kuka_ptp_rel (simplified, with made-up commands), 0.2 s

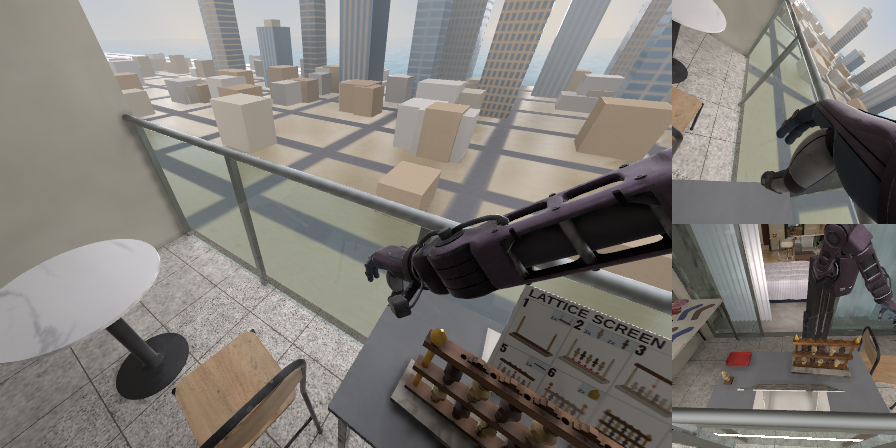R joints 139 23 -145 131 39 -26 102, 436 -18 375, 9 4 -99, 78 62 10, 42, tips 12 12 104, 20 66 105, 5 67 105, -8 34 56, -18 33 50. Torso joints 812. Base. Head 10 38. Camera 136 14 746, 78 14 -61, 18 -98 0

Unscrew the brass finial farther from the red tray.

PTP_REL {A1 -7.28, A2 6.10, A3 7.73, A4 -0.99, A5 12.21, A6 -15.22, A7 2.62}
GRIP(42.2)
